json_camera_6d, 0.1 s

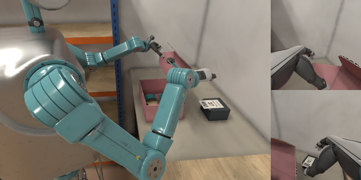R 262 -41 752, 11 20 97, 96 -28 -5, 80, tips 15 -1 124, 21 94 125, 4 94 125. L 165 -240 1101, 81 43 38, 3 63 -78, 96, tips 15 12 123, 22 -106 124, 4 -107 125. Base. Camera 664, 0 -85 -52
{"right": {"position": [0.262, -0.041, 0.752], "rotation": [-0.260, -0.939, 0.225, 0.959, -0.277, -0.051], "gripper": 0.080, "thumb": [0.015, -0.001, 0.124], "index": [0.021, 0.094, 0.125], "middle": [0.004, 0.094, 0.125]}, "left": {"position": [0.165, -0.240, 1.101], "rotation": [0.579, -0.643, -0.501, 0.029, 0.631, -0.775], "gripper": 0.096, "thumb": [0.015, 0.012, 0.123], "index": [0.022, -0.106, 0.124], "middle": [0.004, -0.107, 0.125]}, "base": [0.000, 0.000, 0.000]}

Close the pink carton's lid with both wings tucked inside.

{"right": {"position": [0.277, -0.042, 0.755], "rotation": [-0.248, -0.945, 0.214, 0.964, -0.263, -0.044], "gripper": 0.080, "thumb": [0.015, -0.001, 0.124], "index": [0.021, 0.094, 0.125], "middle": [0.004, 0.094, 0.125]}, "left": {"position": [0.181, -0.240, 1.105], "rotation": [0.621, -0.621, -0.479, 0.022, 0.625, -0.780], "gripper": 0.096, "thumb": [0.015, 0.012, 0.123], "index": [0.021, -0.106, 0.124], "middle": [0.004, -0.107, 0.125]}, "base": [0.000, 0.000, 0.000]}
